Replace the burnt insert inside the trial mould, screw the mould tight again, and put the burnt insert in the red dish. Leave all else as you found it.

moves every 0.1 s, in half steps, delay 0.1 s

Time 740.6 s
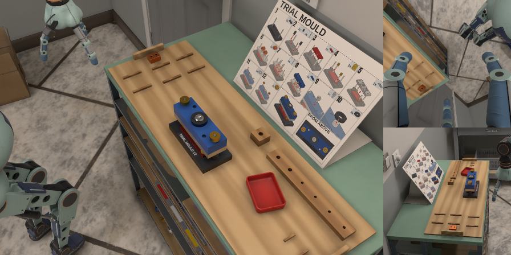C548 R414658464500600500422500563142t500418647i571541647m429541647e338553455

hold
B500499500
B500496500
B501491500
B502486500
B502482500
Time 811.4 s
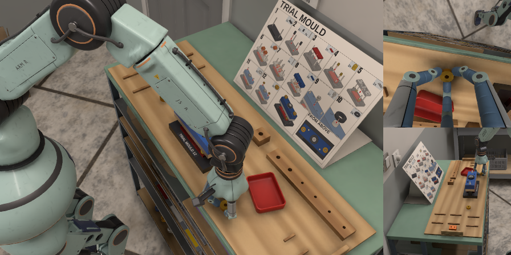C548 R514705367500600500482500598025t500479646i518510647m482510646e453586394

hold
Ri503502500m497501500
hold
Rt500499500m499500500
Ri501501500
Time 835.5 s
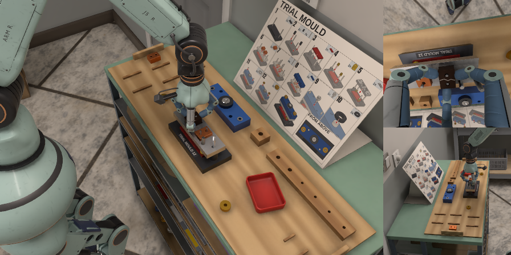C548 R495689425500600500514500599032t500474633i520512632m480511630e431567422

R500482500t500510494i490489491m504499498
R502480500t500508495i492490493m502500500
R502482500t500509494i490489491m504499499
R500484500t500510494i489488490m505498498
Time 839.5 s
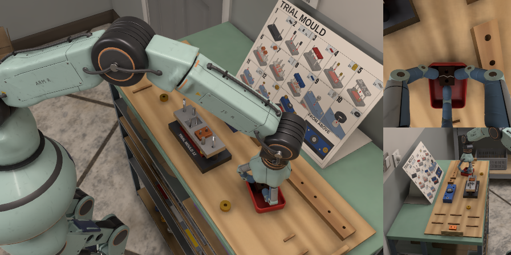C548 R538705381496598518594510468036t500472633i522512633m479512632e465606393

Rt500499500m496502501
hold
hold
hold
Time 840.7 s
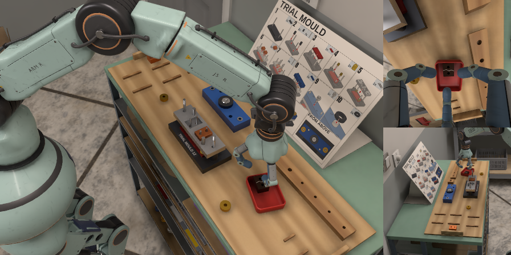C548 R537692384500600501594500467044t500469633i526515633m474515633e460594401

hold
hold
hold
Rt500495505i505503505m494503505
Rt500480512i519511513m480511513
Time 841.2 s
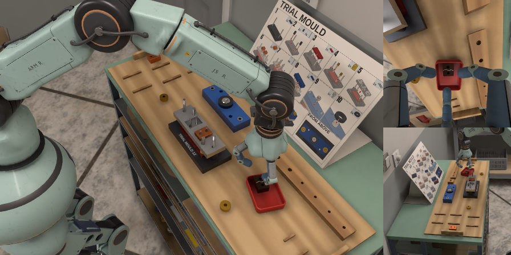C548 R537692384500600501594500467047t500468634i527515634m473515634e459593402

Rt500461514i530518514m470518514
Rt500458508i534520508m466520508
Rt500471501i528516501m473516501
Rt500486498
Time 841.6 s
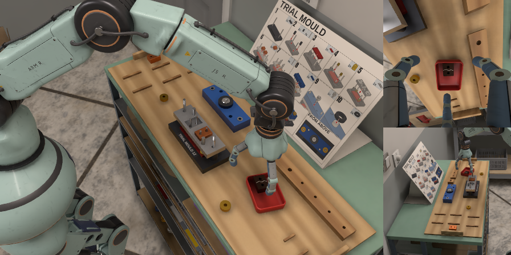C548 R537692384500600501594500467134t500423648i564537648m436537648e459593402

Rt500495499i507504499
hold
hold
R496478504498490500500t500508500i492496500m507496500
R491452513498478500500t500513500i489494500m510494500
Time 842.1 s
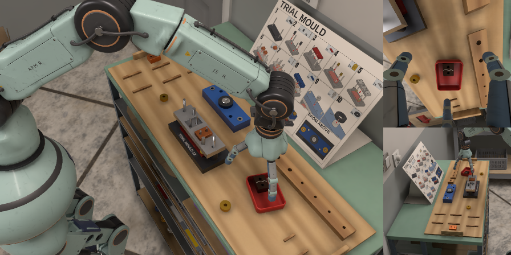C548 R536692384500600501595500468142t500419647i571541647m430540647e458592402

R479438536500466500500t500511500m510494500
R465436557500456502500t500508499i491495499m509495499
R456446572500452502500t500505500i491495500m510495500
R453462580500454500500t500505500i490494500m510494500
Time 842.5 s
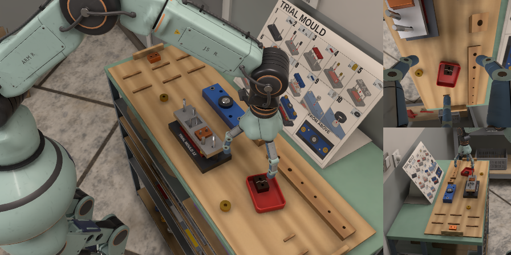C548 R531679393500600500600500495117t500433647i557533647m443533647e450581408

R450474586500454500500t500506500i490494500m511494500
R448480590500452502500t500507500i490494500m510494500
R446488590500452502500t500508500i490494500m510494500
R446492590502454502500t500508500i490494500m510494500
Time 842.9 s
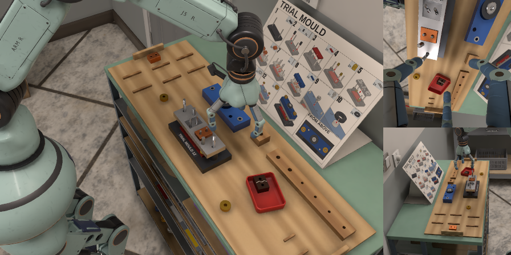C548 R520673412501600499595500531093t500441647i545526647m456526647e439572417

R448496592502454502500t500508500i490494500m510494500
R448498590500454502500t500509500i496498500m504497500
R446502590500452500500t500509500i495498500m504498500
R446504590502452500500t500512500i497498500
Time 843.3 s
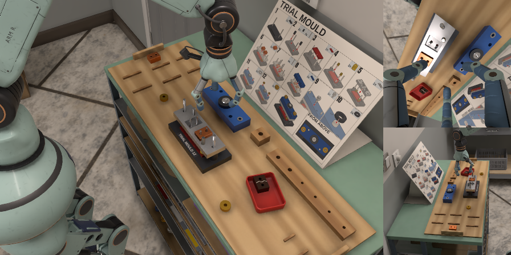C548 R510672430500600499581500558073t500450647i536521647m465520647e433569423

R448506590502454502500t500502499i495497499m505498499
R448508592500452502500t500507499i488493497m512493497
R448510590500454500500t500503499i497498499m503498499
R448512588502454500500t500511499i491495498m509495498
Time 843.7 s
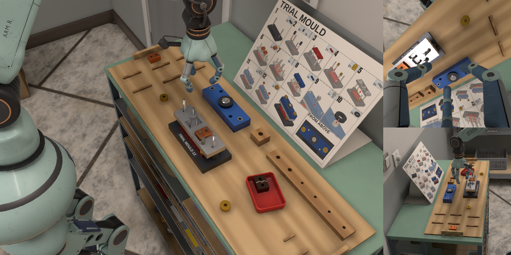C548 R497674452500600499551501586054t500460646i528516645m473516645e425566431

R448514588502452502500t500501501i506503502m494503502
R448516590502452502500t500499501
R448518590502454500500
R448520588502454500500i503502500
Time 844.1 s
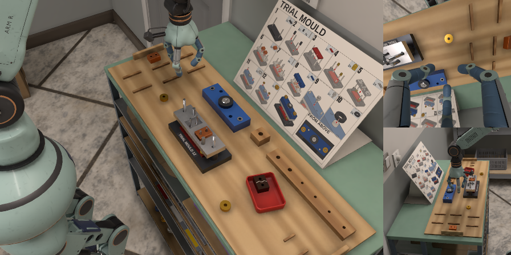C548 R486677472500600500518500598056t500463647i531518647m469518647e422566438

R446522590500452500500
R448524588500452500500m499501500
R450528586502454500500
R450532586502454502500
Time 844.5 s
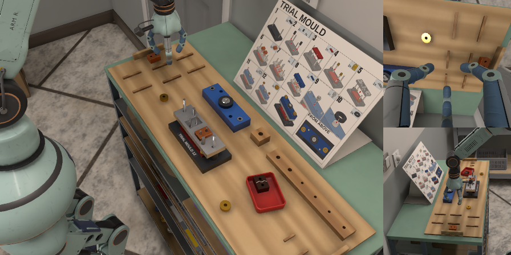C548 R475682491500600499482501598060t500462647i533519647m468519647e420570446

R453536582502454502500
R455540574502458500500
R467540553502474500500
R481534532502490500500
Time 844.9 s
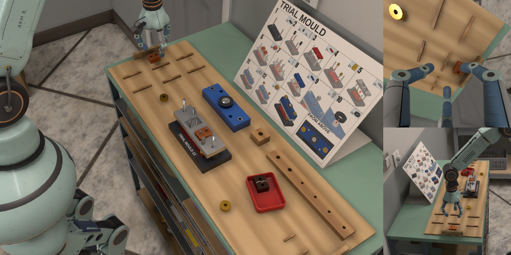C548 R465691508500600499452500587060t500462647i533519647m467519647e420575456

R493520515
hold
hold
R500500498
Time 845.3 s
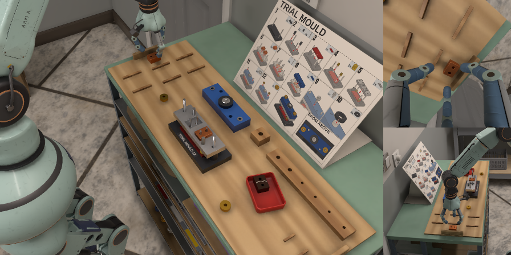C548 R463694511500600500450500586060t500462647i533519647m467519647e421577458

hold
hold
R500514500
R502528502
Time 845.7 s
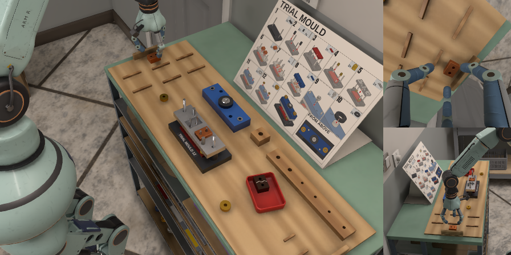C548 R463695511500600500450500586060t500462647i533519647m467519647e421577458

R502534502
R500532502
R500526500
R500522498
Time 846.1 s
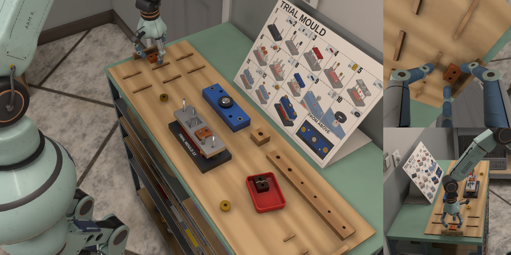C548 R463702512500600500450500586060t500462647i533519647m467519647e423581461

R500514500
R500504500
hold
Rt500505500i496498500m505497500
hold
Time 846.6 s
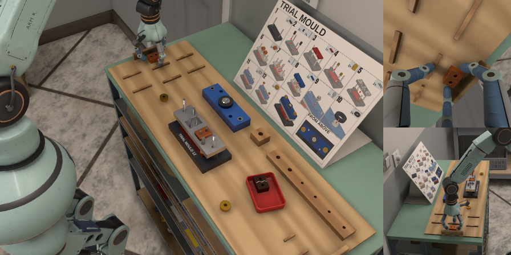C548 R464704511500600500450500586058t500463647i532519647m468519647e424581461

Rt500505500i496498500m505497500
Rt500505500i496498500m505497500
Ri496498500
Rt500501500i498499500m503498499
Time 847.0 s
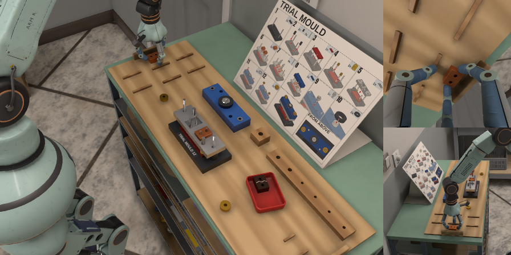C548 R464704511500600500450500587046t500470647i528516647m473515647e424581461

Rt500503498i495497498m507496497
Rt500501500i498498500m502499499
Ri497499500
Rt500499501i497499500
Ri496499500m502501500
hold
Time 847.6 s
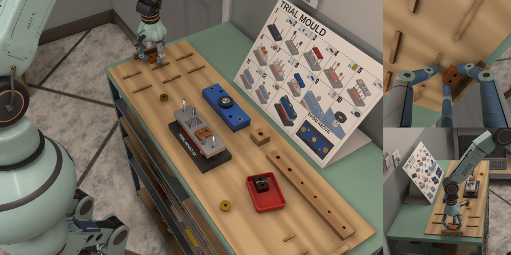C548 R463704511500600500450500587044t500471646i527515647m474514647e424581461

R505500492
R509500485i496499499
R512500481m503500500
R512500483t500494500i501502499m498503500
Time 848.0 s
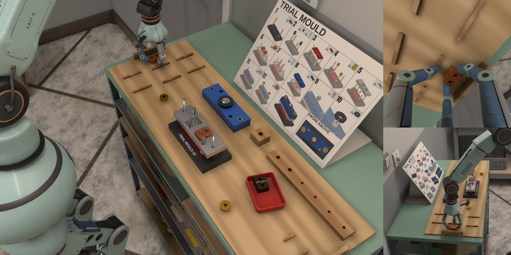C548 R465704509500600500450500587044t500471647i526515647m473515647e424581460

R507500489t500490500i506505499m494505499
Ri507506499m493505499
Ri506504500m494503500
Ri503501500m497500500
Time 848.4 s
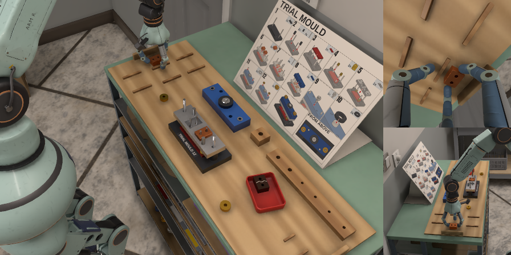C548 R466704507500600500450500587060t500462647i532519646m468520646e425580459

Rm499499500
hold
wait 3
R498500502500512500500
R494500505500524500500
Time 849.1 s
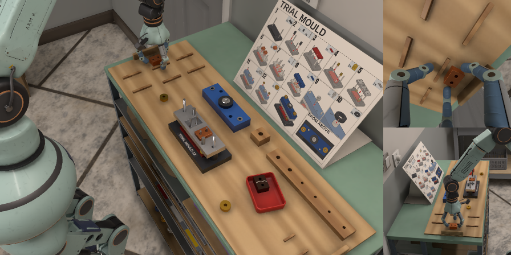C548 R466704507500600500453500588062t500461647i533520646m466519647e424580459

R491500507500532500500
R491502507500536500500t500505500i496497500m504498500
R495502510500538500500
R497500512500538500500m504498500
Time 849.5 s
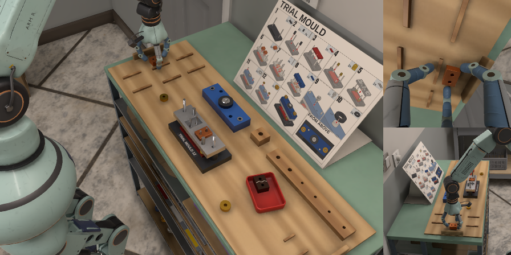C548 R464704509500600500477500597056t500465647i531518646m468518647e424581460

R497500510500534500500t500505499i494497499m506497499
R499500508500526500500t500501500i499500500m501500500
R499500506500514500500m501500500
Rm499500501
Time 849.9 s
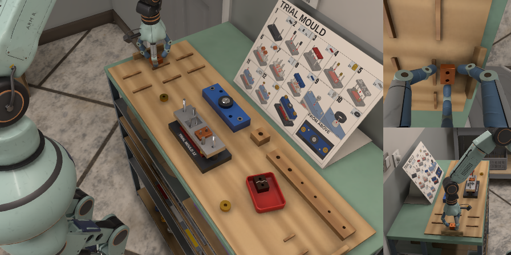C548 R464704511500600500497500600050t500468646i528516646m472517646e424581461

R500500500t500499500
Rt500505500i497498500m504497500
Rt500505500
Ri497498500m505497499
Rt500504500i497498500m505497500
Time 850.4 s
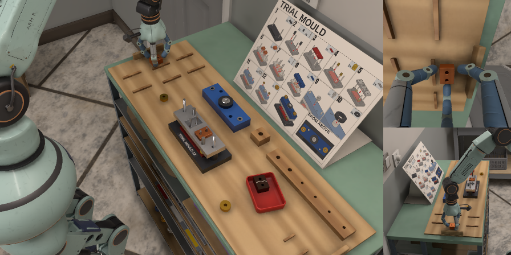C548 R464704511500600500497500600043t500472646i526515646m474515647e424581461

Rt500504500i497498500m504498500
Rt500504500i497498500m504498500
Rt500499500i497498500m499501500
Rt500499500i497498500
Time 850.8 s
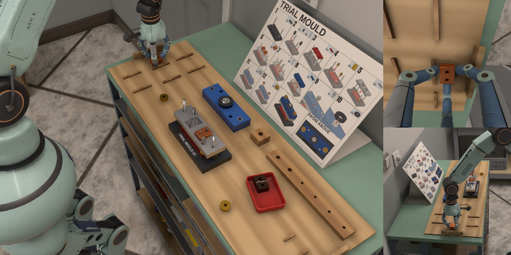C548 R464704511500600500497500600036t500475647i523513646m478513647e424581461

Rt500501500i500499500m501499500
Rt500509498i492495497m511494496
Rt500513495i487493494m516491493
Rt500510496i488493495m513492494
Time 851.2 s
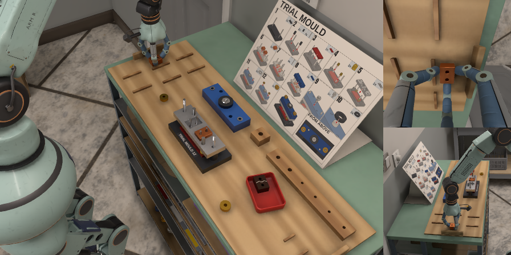C548 R464704511500600500497500600031t500477646i521513646m481511646e424581461

Rt500511495i487491493m511493494
Rt500512495i485489492m512492494
R500500500500502500500i486488492m512493494
hold
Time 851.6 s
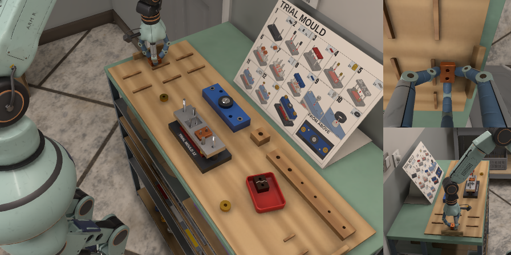C548 R464704511500600500497500600029t500478646i520513645m483510645e424582461

hold
R500476500
R500454498
R503450492t500513494i485487491m512493494
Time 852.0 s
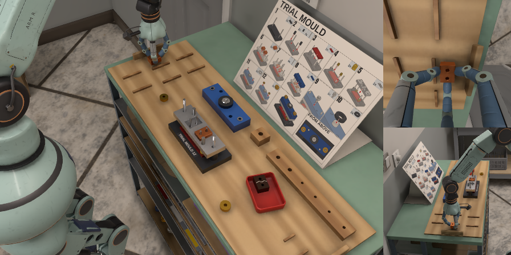C548 R464699511500600500498500600029t500477646i520513645m483511645e422579459

R506456480
R516458459t500515493i483486490m514491493
R526456436t500517492i481484488m516490491
R533458417t500518491i480484487m517490491
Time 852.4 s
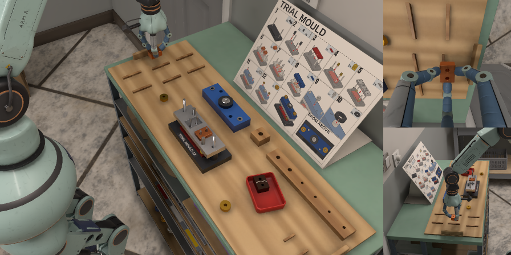C548 R467690502500600500498500600028t500477646i520512645m484510645e420573452

R536460409
R538460405i479484487m516490491
R538462405
R538464405498498500500
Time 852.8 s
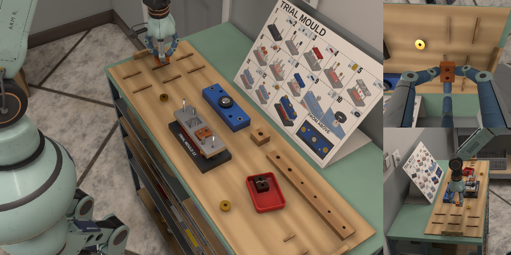C548 R475681482500600501498499600028t500478646i521512645m484510645e419566440

R536468405
R539468401
R539472403t501518491i480483487m515490492
R541476401
